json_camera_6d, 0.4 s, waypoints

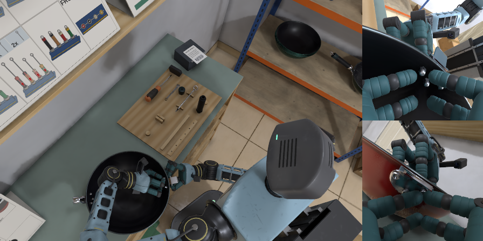R -72 224 1037, -90 4 -43, 2 -99 -13, 0, tips 19 -7 109, 19 8 109, -19 5 109, -19 -7 116. L -69 247 1023, 81 21 55, 50 27 -83, 12, tips 19 14 109, 19 -14 110, -19 -13 109, -19 13 109. Base. Camera 1090, 9 -46 -88
{"right": {"position": [-0.072, 0.224, 1.037], "rotation": [0.431, 0.126, -0.894, 0.022, -0.991, -0.129], "gripper": 0.000, "thumb": [0.019, -0.007, 0.109], "index": [0.019, 0.008, 0.109], "middle": [-0.019, 0.005, 0.109], "ring": [-0.019, -0.007, 0.116]}, "left": {"position": [-0.069, 0.247, 1.023], "rotation": [0.320, -0.941, -0.113, 0.497, 0.268, -0.825], "gripper": 0.012, "thumb": [0.019, 0.014, 0.109], "index": [0.019, -0.014, 0.110], "middle": [-0.019, -0.013, 0.109], "ring": [-0.019, 0.013, 0.109]}, "base": [0.000, 0.000, 0.000]}

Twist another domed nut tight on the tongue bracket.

{"right": {"position": [-0.072, 0.224, 1.037], "rotation": [0.428, 0.119, -0.896, 0.024, -0.992, -0.120], "gripper": 0.000, "thumb": [0.019, -0.004, 0.106], "index": [0.019, 0.003, 0.105], "middle": [-0.019, 0.004, 0.109], "ring": [-0.019, -0.005, 0.115]}, "left": {"position": [-0.065, 0.246, 1.010], "rotation": [0.034, -0.883, 0.468, 0.497, -0.392, -0.775], "gripper": 0.012, "thumb": [0.019, 0.015, 0.109], "index": [0.019, -0.014, 0.110], "middle": [-0.019, -0.014, 0.109], "ring": [-0.019, 0.013, 0.108]}, "base": [0.000, 0.001, 0.000]}
